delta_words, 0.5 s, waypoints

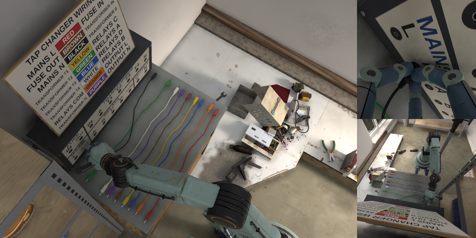R -249 1184 376, -59 62 51, 21 -50 84, 2, tips 0 -13 145, 0 0 139, -12 5 145. Base. Camera 1246, 7 92 39, 100 -7 0

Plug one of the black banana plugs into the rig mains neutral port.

R right 1 tipaway 0 close 1t500498500i501501500m499501500 B500500500
